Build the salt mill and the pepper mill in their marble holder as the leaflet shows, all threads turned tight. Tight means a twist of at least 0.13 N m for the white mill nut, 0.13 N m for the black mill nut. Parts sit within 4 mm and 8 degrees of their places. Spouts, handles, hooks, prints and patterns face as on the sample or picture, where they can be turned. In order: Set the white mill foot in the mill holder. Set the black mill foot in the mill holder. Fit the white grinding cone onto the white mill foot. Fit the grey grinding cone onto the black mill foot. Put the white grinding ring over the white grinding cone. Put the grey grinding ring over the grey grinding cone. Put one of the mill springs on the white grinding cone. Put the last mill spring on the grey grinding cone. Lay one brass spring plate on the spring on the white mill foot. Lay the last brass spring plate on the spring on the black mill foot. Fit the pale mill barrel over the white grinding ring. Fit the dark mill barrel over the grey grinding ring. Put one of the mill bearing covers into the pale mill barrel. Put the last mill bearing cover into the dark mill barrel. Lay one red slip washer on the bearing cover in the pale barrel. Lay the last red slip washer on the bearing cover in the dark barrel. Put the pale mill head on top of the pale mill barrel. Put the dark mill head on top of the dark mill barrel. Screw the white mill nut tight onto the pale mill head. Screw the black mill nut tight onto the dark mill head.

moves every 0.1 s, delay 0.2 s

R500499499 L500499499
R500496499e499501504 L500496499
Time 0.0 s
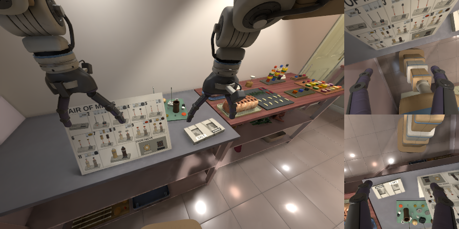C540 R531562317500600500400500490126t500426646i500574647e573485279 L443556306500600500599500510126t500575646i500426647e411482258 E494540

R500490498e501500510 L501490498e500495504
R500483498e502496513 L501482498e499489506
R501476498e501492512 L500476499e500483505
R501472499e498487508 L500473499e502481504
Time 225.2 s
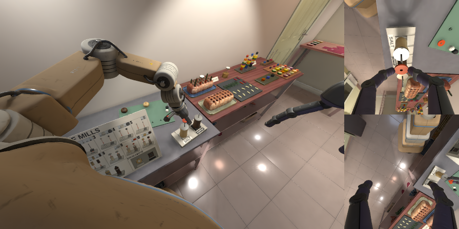C549 R579559283500600500414500550126t500426646i500574647e596488231 L516620345530593523440500580027t500521646i500478646e445536335 E530548

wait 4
L500500499
L501501499
L501502499
L500503499
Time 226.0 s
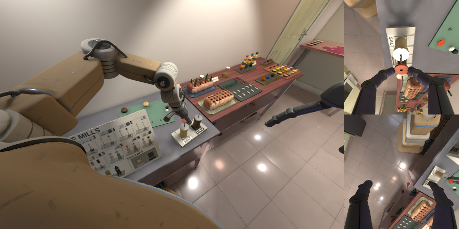C549 R579559283500600500414500550126t500426646i500574647e596488231 L516620345530593523440500580027t500521646i500478646e445536335 E530548

L500504499
L500504499
L499503499
L499503499
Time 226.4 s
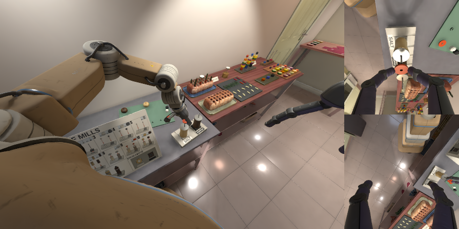C549 R579559283500600500414500550126t500426646i500574647e596488231 L516622345530593523440500580027t500521646i500478646e445537335 E530548

L500502499
hold
L500499498
hold
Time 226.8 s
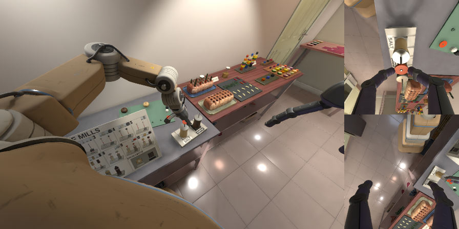C549 R579559283500600500414500550126t500426646i500574647e596488231 L516624345530593523440500580027t500521646i500478646e445538335 E530548

hold
L499502499
L499506499
L499512499
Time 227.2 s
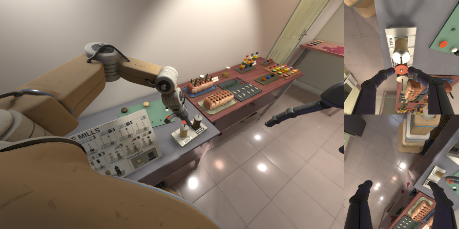C549 R579559283500600500414500550126t500426646i500574647e596488231 L516624345530593523440500580027t500521646i500478646e445538335 E530548

L500516498
L500514498500500500500
L500509498
L500504499
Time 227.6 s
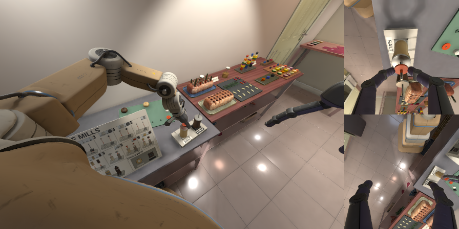C549 R579559283500600500414500550126t500426646i500574647e596488231 L516631345530593522440500580027t500521646i500478646e446543335 E530548

L500502499
hold
hold
Lt500497499i500504499
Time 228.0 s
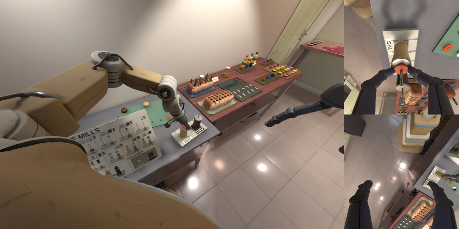C549 R579559283500600500414500550126t500426646i500574647e596488231 L516633345530593523440500580027t500521646i500478646e446544335 E530548

Lt500499500i500501500
L499498498t500501500i500499500
Lt500503500i500497500
L500498499t500505500i500495500
Lt500506500i500494500
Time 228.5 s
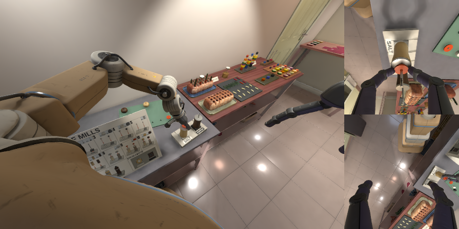C549 R579559283500600500414500550126t500426646i500574647e596488231 L516633345530593522440500580029t500523646i500477647e446544335 E530548

Li500496500
hold
hold
hold
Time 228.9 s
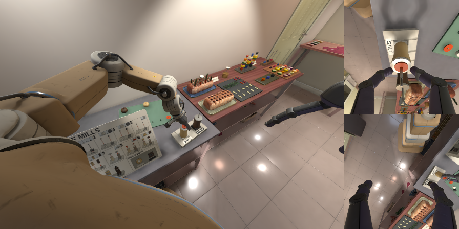C549 R579559283500600500414500550126t500426646i500574647e596488231 L516632345530593523440500580041t500529646i500472647e446544335 E530548

L500497498
L499491499
L499485500500499501500e503487501
L496476502499497501500
L491469505498494502500t500501500i500499500
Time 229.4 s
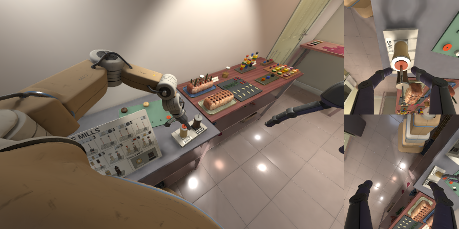C549 R579559283500600500414500550126t500426646i500574647e596488231 L516629345530593523439500580041t500529646i500471647e446541335 E530548

L479467515497490503500
L468469524496487504500t500502500i500498500
L460475529495485505500
L459481530495484505500
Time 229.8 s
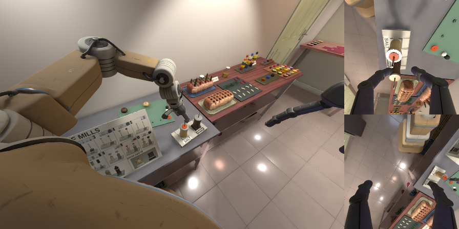C549 R579559283500600500414500550126t500426646i500574647e596488231 L507616352523595522429501571043t500530646i500471647e440532335 E530548

L458483531495484505500
L457483531495484504500e487484497
L458483531495485504500e493482497
L460483530495486504500e499483497
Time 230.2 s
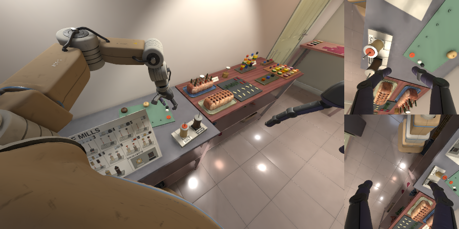C549 R579559283500600500414500550126t500426646i500574647e596488231 L491610364513597519416501554045t500531646i500470647e434529335 E530548

L465486526496488503500e502488498
L471490520498491502500e502494499
L480495513499494501500e503498500
L488499507499497501500
